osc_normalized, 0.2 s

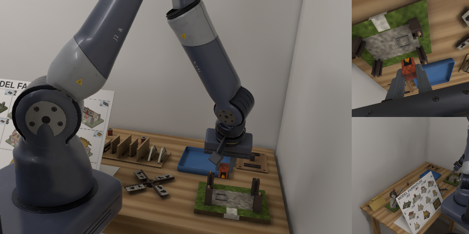R 356 -294 927, 46 8 -88, -16 99 1, 23. Base. Camera -396 -392 1305, 90 29 -32, 32 -94 6

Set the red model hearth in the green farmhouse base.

[-0.019, -0.021, -0.123, 0.000, 0.000, 0.000, 0.73, 0.000, 0.000, 0.000]
